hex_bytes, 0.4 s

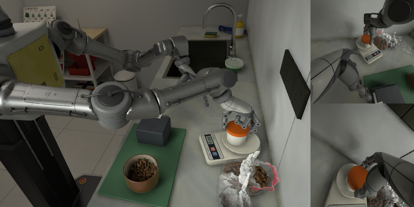R 253 580 635, 0 100 -1, 96 0 -28, 74, tips 11 6 134, 27 96 136, 7 95 135, -11 46 60. L 72 539 782, -42 76 -49, -91 -36 23, 85, tips 9 10 133, 28 -143 117, 5 -40 74, -10 -38 68. Base. Camera 686, -5 57 82, 100 10 0

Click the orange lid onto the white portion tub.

7FD7F87CC8008008006ED80080080080080080080080080080080080080380C7FE8008008002D6800800800800800800800800800800800800800800800
